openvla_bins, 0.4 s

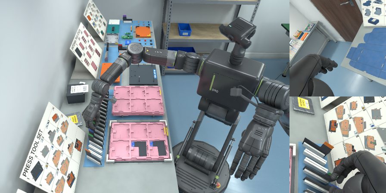R -270 157 1245, 2 71 70, -56 59 -58, 12, tips 15 34 124, 24 60 125, 6 60 126, -10 40 66, -22 39 60. L 293 191 709, -4 74 67, 53 -56 64, 96, tips 15 12 123, 21 -106 124, 4 -106 125, -13 -107 122, -28 -104 102. Base. Camera 1095, 4 -74 -67

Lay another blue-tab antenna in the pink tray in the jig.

111 148 151 123 118 128 31 128 128 128 128 128 128 128 128 128 128 128 128 128 128 128 128 128 128 128 128 128 255 128 128 128 128 128 128 128 128 128 128 128 128 128 128 128 128 128 128
